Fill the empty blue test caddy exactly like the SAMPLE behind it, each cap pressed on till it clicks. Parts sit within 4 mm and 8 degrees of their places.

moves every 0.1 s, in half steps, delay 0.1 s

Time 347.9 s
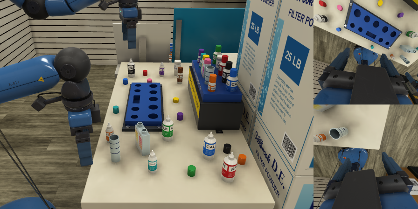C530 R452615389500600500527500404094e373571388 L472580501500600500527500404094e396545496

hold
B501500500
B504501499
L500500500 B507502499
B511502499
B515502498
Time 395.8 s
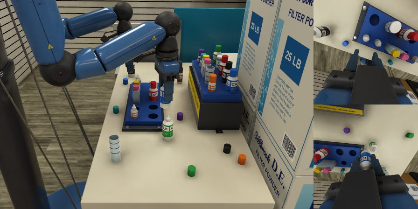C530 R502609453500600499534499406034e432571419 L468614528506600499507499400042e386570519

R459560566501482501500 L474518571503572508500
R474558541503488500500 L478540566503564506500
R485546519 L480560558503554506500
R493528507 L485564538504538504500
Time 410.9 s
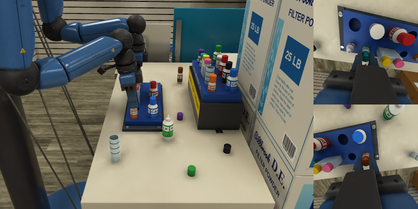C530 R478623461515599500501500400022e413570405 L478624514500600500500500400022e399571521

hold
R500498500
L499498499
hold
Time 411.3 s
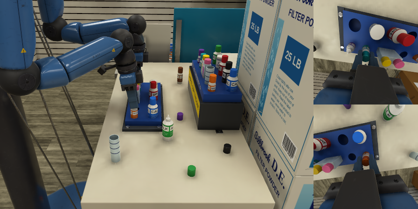C530 R479623461515599500501500400022e413570405 L478624514499600500500500400022e399571521

hold
hold
R500510500 L500508500
R500516500500500500510 L500514500500500500510
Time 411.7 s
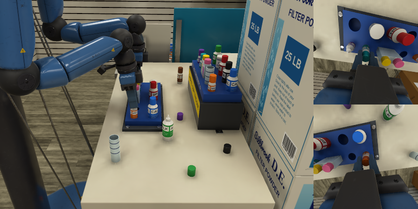C530 R478623461515599500501500400022e413570405 L478624514500600500500500400022e399571521

R500512500500500500509 L500510500500500500509
hold
hold
hold
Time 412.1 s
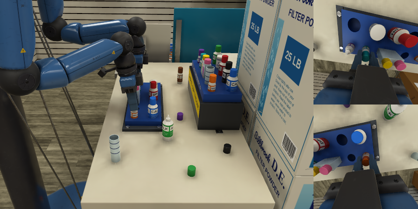C530 R479626461515599500501500400029e413570405 L478626514499600500500500400031e399571521

hold
R500498500 L500498500
R500488500 L500488500
R499474499 L500474500
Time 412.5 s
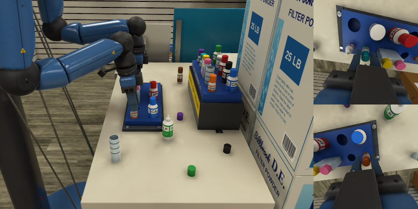C530 R479624461515599500501500400031e413570405 L478625514499600500500500400031e399571521

R500462497 L501454499
R498458493500502500517 L501440493500502500523
R494472473500510500500 L510454471500508500500
R489492447499516501500 L520476448500516500500
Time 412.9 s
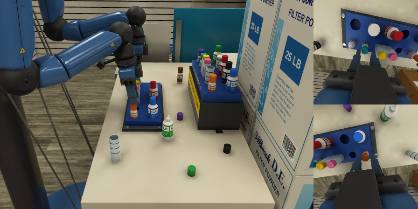C530 R478617459515599500498500400031e412570404 L479614511500600500497500400033e401571521

R483500417500524500500 L533490419500524500500
R478500393500532500500 L540498396500532500500
R473500381500536500500 L544498383500534500500
R473500378500538500500 L545498382500534500500
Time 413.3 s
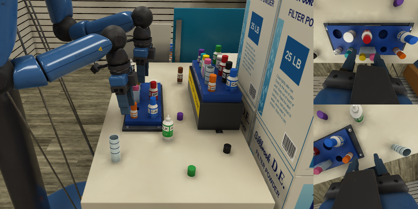C530 R473617437514599497476500403048e396566400 L487613490500600501476501403054e414570516

R475500385499536499500 L547500383499536499500
R478500396499532499500 L547500383497536500500
R482500422499524499500 L545500385497536500500
R490502448497516500500 L547500383499534499500
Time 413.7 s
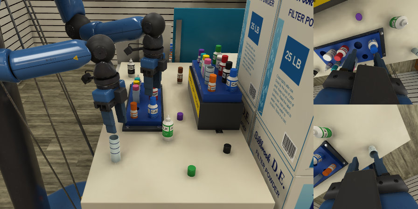C530 R468617415513599494453501412048e381561411 L497613463500600501450500413054e429565504

R497504473497508500500 L546498387499532499500
R499504489 L543500396499532499500
L530506422499524499500
L519510450499514499500
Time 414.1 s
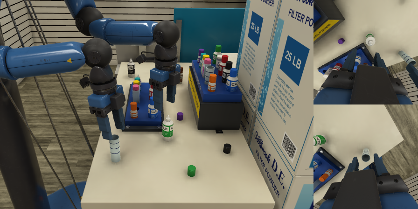C530 R468617411513599493450500413048e380561415 L505614443500600501433501426054e440558492

R499500501 L510510477499508499500
L504506496
L501502501
hold
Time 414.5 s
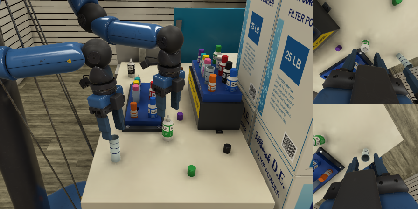C530 R467617411513599492450500413048e380561414 L507615438501600500429501429054e444554487

hold
hold
hold
R500506500 L500508500
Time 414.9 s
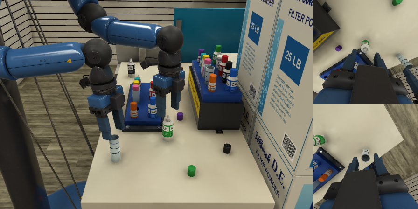C530 R467618411513599492450500413048e380561414 L507615438501600500430501429054e444554487

R500518503 L500522503500500503500
R500538503 L500544503
R500556500 L501566501
R500560500 L500570500
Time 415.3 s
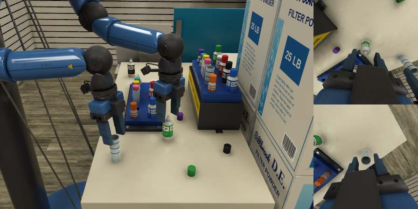C530 R467626411513599492450500413048e380561414 L507625439499600500430500429054e445552486

R500552500501500499500 L501560499
R500534500 L500540500
R500516500500500500460 L500518500499500499460
R499506501500500500460 L499506501500500500460
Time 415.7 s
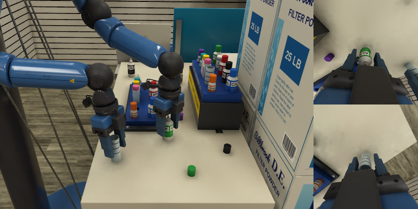C530 R468634411513599493450500413048e381561414 L507635438500600500430500429054e448550485

R499500501500500500460 L499502501500500500460
hold
R500500500500500500460 L500500500500500500460
L500500500500500500464
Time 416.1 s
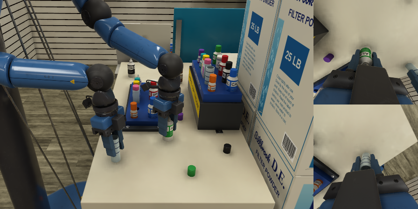C530 R467634411513599493450500413028e381561414 L507635439500600500430500429034e448550485

L500498500
R500500500 L500490500
L500478500
L500450500
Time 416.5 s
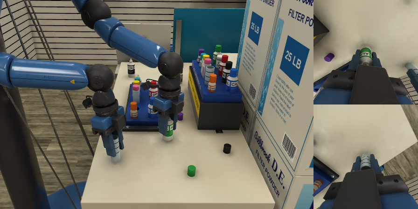C530 R468634411513599493450500413028e381561414 L507633439500600500430500429034e447551485

R500498500 L499424504500498500500
R500492500 L495410523500490500500
R500478503 L494408546501480501500
R502452513500498500500 L489418574501468501500
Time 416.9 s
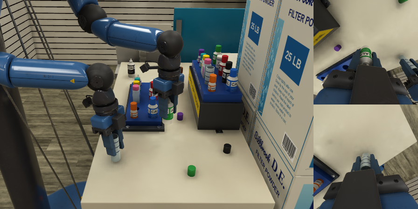C530 R468632411513599493450500413028e381561414 L507614444500600500435500424034e442556491

R504426528500494500500 L485436600501458501500
R510414558500486500500 L483464614501450501500
R514416586500480500500 L482486618501448501500
R518436605501474501500 L483496620501448501500
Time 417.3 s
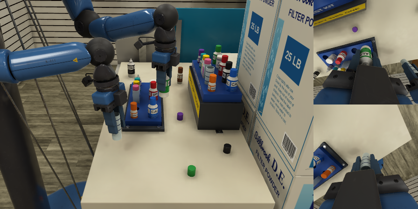C530 R469616421514599493457500410028e382561407 L503605464500600500462500408034e436562500

R520460615501472501500 L483500620501448501500
R523482621501472501500 L483502620501446501500
R522494622501472501500 L483502623503446500500
R520498621501472501500 L482500621503448500500
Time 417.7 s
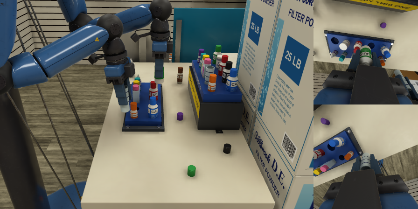C530 R474609449515599497479500402028e406569401 L499605494500600500506500400034e425568514

R518500617501474501500 L480502620500448500500
R515502603501476501500 L481510613500450500500
R514506583500480500500 L484522601501456501500
R510524555501486499500 L490544577503466500500
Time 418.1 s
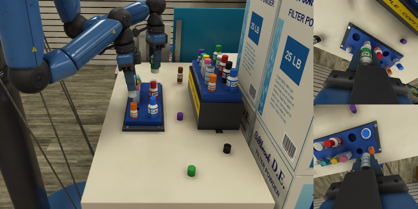C530 R478609472515599499497499400028e420571412 L496607518500600499542500409034e419570520

R504542528503492500500 L493564550503478500500
R502552510 L495566523503488500500
R501550501 L499556507
R499536499500500500500 L499536501
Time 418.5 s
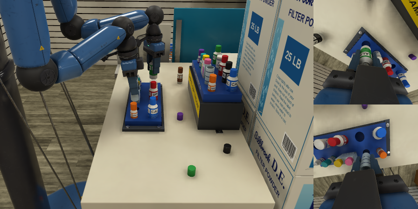C530 R479620475515599500500500400028e421571413 L495621525499600501551501414034e416570521

R500518500 L499516501
R500506500 L499506501
hold
hold
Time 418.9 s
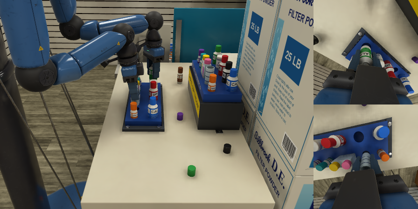C530 R479622475515599500500500400028e421571412 L494623525500600501551501414034e415570521

hold
R500512500 L501510499499500499500
R501524501500500503500 L504524498498500496500
R500528503 L503528500
R500526500 L500526500
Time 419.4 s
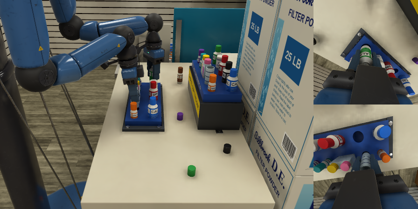C530 R479625475514599500500500400028e421571413 L495626525501600500551500414034e415570521

R500526500 L500524500
R499526499 L499524499
R500520500 L499520499
R500514500500500500510 L499514499500500500510
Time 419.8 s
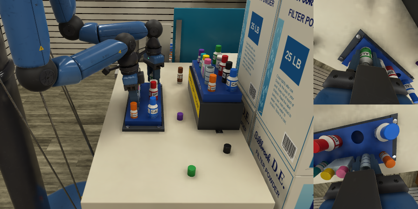C530 R479632476514599500500500400028e421571413 L495632525501600500551499414034e414570521

R500506500500500500509 L500506500500500500509
hold
hold
R500498500
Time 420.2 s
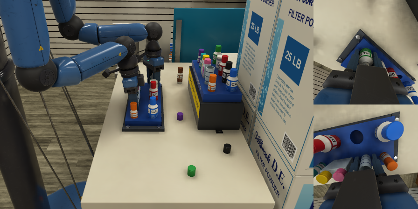C530 R479633476514599500500500400037e421571413 L495634525501600500551499414043e414570521

R500490500 L500490500
R500478500 L500474500
R500450500 L500448500
R500428500 L500426500
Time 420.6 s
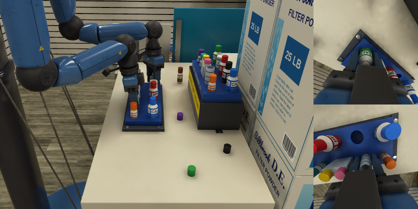C530 R479631476514599500500500400037e421571413 L495631525501600500551499414043e414570521

R501424496 L499424501
R505434488499500501505 L496438504500504500500
R517460469 L489462515500514500500
R530484449500500503500 L480484531501528501511
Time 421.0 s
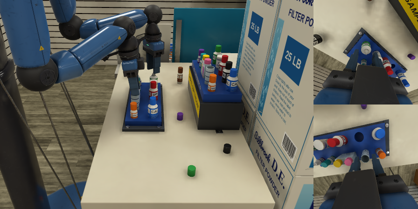C530 R480614474513599500500500400037e421571413 L494615526502600500549499413043e414570522

R543494423499500504500 L467496551501548501500
R552498407499500504500 L454500569499562501500
R557500398499500504500 L447500576500570500500
R559500397499500504500 L446502581501574501500
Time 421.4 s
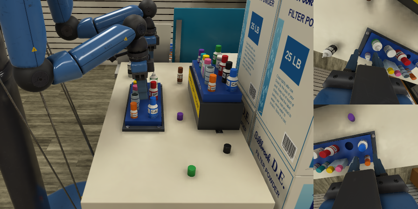C530 R488613459510599501500500400042e419571412 L488614537501600499518499402045e410571522

R559500397499500504500 L447502582501574501500
R559502397499500504500 L449500580501572501500
R560504395499500504500 L449500578503570500500
R560508395499502504500 L454502569503564500500
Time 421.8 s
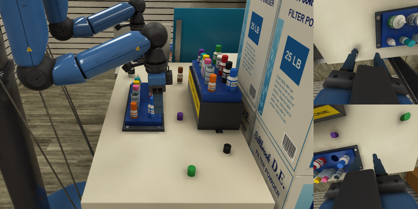C530 R503613433506600501500501400042e424571415 L474614557501600499457499410054e404571522

R560528395496502504500 L466506553501548501500
R559550397496500504500 L476510535501530501500
R556564402499500504500 L490508517503516500500
R550568413 L497504506
